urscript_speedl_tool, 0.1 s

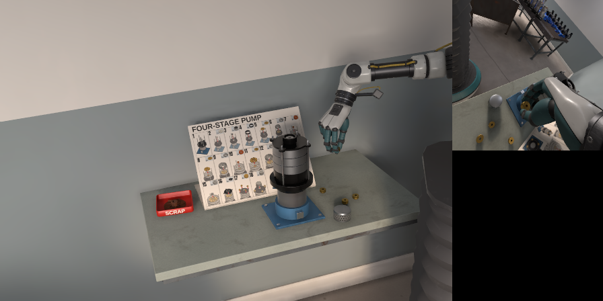R 295 656 1351, 0 100 1, -71 1 -70, 13, tips 15 34 124, 24 62 125, 6 62 125, -10 43 56, -22 42 51. Base. Camera 880, -4 43 90, 100 9 0

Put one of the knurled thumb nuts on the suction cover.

speedl(in_tool([-0.065, 0.016, -0.172, 0.00, -0.01, -1.09]), a=5)
rq_move(255)
set_thumb([0.000, 0.000, 0.000])
set_index([0.000, 0.000, 0.000])
set_middle([0.000, 0.000, 0.000])
set_ring([0.000, 0.000, 0.000])
set_little([0.000, 0.000, 0.000])
set_base([0.000, 0.000, 0.00])
